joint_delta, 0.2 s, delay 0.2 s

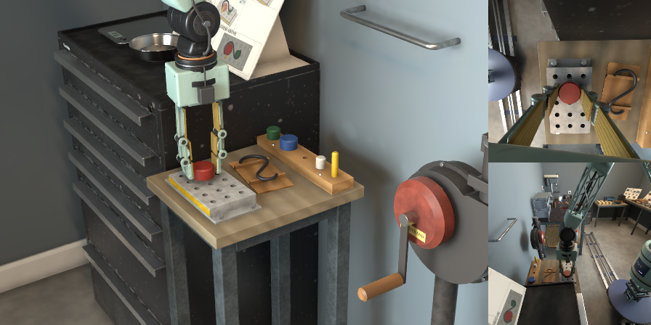R joints -2 44 112 0 24 -79, 745 31 30, 0 0 -100, 99 -15 0, 52. Torso joints 143. Camera -7 -1423 858, 45 77 -45, 85 -52 -3

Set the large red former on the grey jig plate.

R500504501502495498490
